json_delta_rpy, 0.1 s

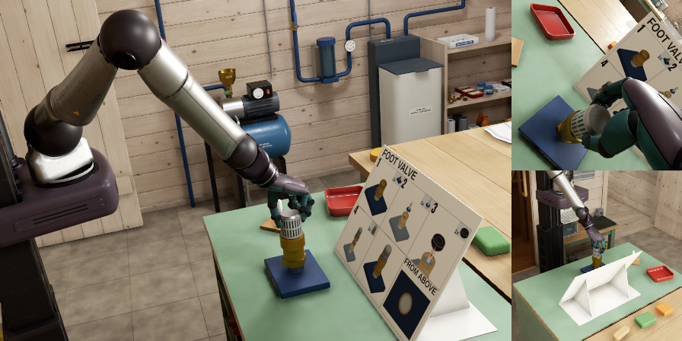R 488 -150 161, 0 0 -100, 100 7 0, 42, tips 15 17 124, 23 74 125, 5 74 125, -10 43 56, -22 42 51. Camera -14 -1261 805, 33 86 -39, 91 -40 -12

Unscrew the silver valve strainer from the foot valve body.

{"arm": {"position": {"x": 0.0, "y": 0.3, "z": -0.1}, "rotation": {"roll": -0.1, "pitch": -0.2, "yaw": 11.6}, "grip": 0.28}}
